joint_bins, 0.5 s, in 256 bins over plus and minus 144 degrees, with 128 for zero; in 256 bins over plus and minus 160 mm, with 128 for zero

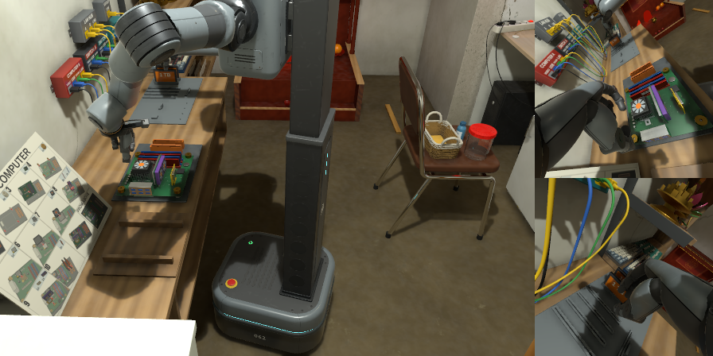R joints 10 30 -17 90 -8 -74 81, 598 -389 124, 16 0 -99, 55 -83 9, 20, tips 16 29 124, 25 65 125, 6 65 124, -13 40 67. L joints 7 108 -47 136 105 -17 -43, 356 294 155, 0 0 -100, -49 87 0, 16, tips 17 -24 108, 26 -69 109, 6 -44 75, -13 -40 66. Torso joints 765. Base. Camera -342 1202 872, 24 -77 -60, -96 -29 0

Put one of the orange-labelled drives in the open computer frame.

139 129 131 108 130 132 133 54 128 128 128 128 128 128 128 128 128 128 128 128 128 128 128 128 128 128 128 43 128 128 128 128 128 128 128 128 128 128 128 128 128 128 128 128
